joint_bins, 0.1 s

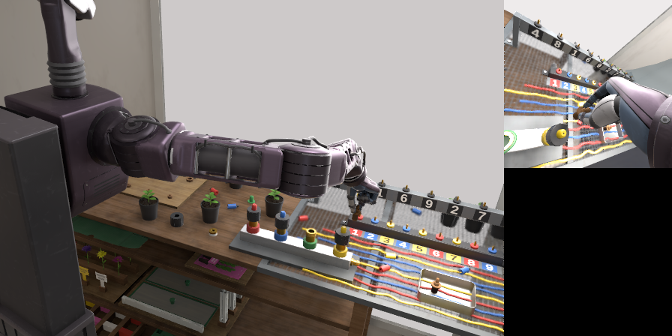R joints 107 79 -122 91 66 -45 48, 502 -466 176, 0 1 -100, 93 -38 -1, 1, tips 13 30 104, 13 52 105, 6 37 56, -8 35 50, -18 34 46. Torso joints 756. Base. Camera -481 -747 773, 76 46 -45, 54 -84 5

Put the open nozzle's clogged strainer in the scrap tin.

124 124 128 117 136 134 120 0 128 129 128 128 127 127 128 128 128 128 128 128 128 128 128 128 128 128 128
